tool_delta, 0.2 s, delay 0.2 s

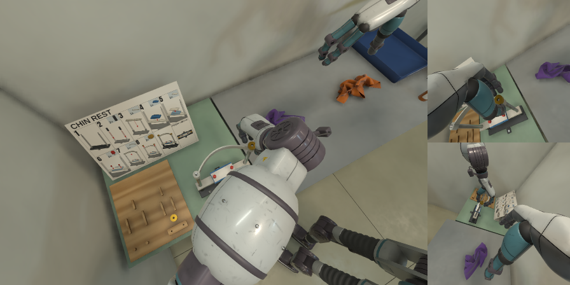R 376 402 448, 0 100 0, -98 0 -22, 119, tips 21 -14 152, 30 130 154, 6 130 155. L 116 571 246, 3 100 -5, 49 -5 -87, 31, tips 22 -33 153, 33 -83 154, 9 -85 154. Base. Camera 837, -2 91 40, 100 2 0

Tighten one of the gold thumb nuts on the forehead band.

R501500500t500500500i500500500m500500500 L499501500500499500503t500502500i500499500m501499500 B500500500
